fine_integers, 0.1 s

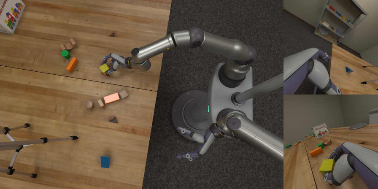R 806 -48 60, 67 47 -58, 59 -81 2, 40, tips 17 23 137, 25 79 138, 5 80 138, -11 28 71. L 362 320 233, 90 0 -43, 18 -91 37, 106, tips 17 12 136, 28 -115 137, 6 -116 138, -18 -116 134. Camera 528 331 1056, 4 -24 -97, -99 -14 -1
80584,-4838,5961,-24459,-8157,-12750,4014,1678,2313,13672,2501,7924,13770,550,8030,13752,-1103,2817,7087,36214,31953,23283,24301,5182,15329,10560,1653,1208,13575,2840,-11489,13726,550,-11557,13784,-1765,-11606,13377

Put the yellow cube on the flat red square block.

80585,-4838,5561,-24460,-8159,-12753,2518,1784,3844,13354,2410,7130,13601,550,7249,13546,-1090,2833,7043,36213,31950,23276,24304,5182,15324,10560,1653,1208,13575,2840,-11489,13726,550,-11557,13784,-1765,-11606,13377
